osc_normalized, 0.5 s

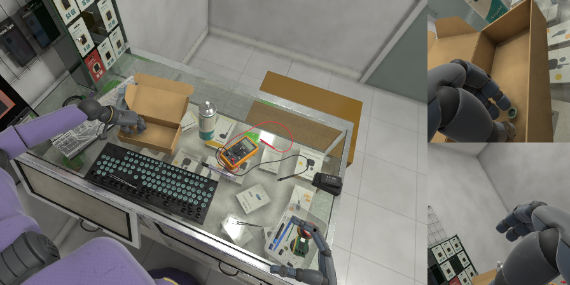R 444 -89 328, -24 96 -12, 89 27 37, 83, tips 17 -11 104, 26 92 107, 7 92 107. L 465 534 26, 5 7 -100, -91 42 -2, 14, tips 17 -26 105, 26 -55 107, 7 -55 107. Camera 277 -20 855, 38 32 -87, 70 -72 4

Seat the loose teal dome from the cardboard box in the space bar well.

[0.000, 0.000, 0.000, 0.000, 0.000, 0.000, -1.00, 0.000, 0.000, 0.000, 0.000, 0.000, 0.000, 0.000, 0.000, 0.000, 0.000, 0.003, -0.035, 0.000, 0.000, 0.000, 0.66, 0.000, 0.000, 0.000, 0.000, 0.000, 0.000, 0.000, 0.000, 0.000]
